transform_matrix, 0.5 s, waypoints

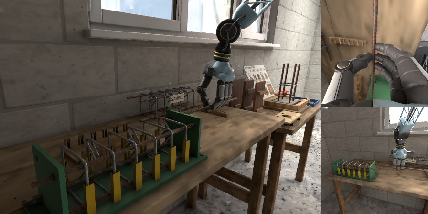R 479 -456 109, 17 -2 -98, -98 13 -17, 4, tips 0 -17 175, 30 10 178, 0 10 178, -30 10 178. Camera 132 344 318, 58 -78 -25, -80 -60 2
matrix: -0.135 -0.976 0.173 0.479 -0.991 0.133 -0.021 -0.456 -0.003 -0.174 -0.985 0.109; gripper: 0.004; thumb: 0.000 -0.017 0.175; index: 0.030 0.010 0.178; middle: 0.000 0.010 0.178; ring: -0.030 0.010 0.178

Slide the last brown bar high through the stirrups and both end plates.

matrix: -0.134 -0.976 0.173 0.491 -0.991 0.133 -0.019 -0.366 -0.004 -0.174 -0.985 0.111; gripper: 0.000; thumb: 0.000 0.008 0.163; index: 0.030 -0.005 0.172; middle: 0.000 -0.003 0.172; ring: -0.030 -0.003 0.172
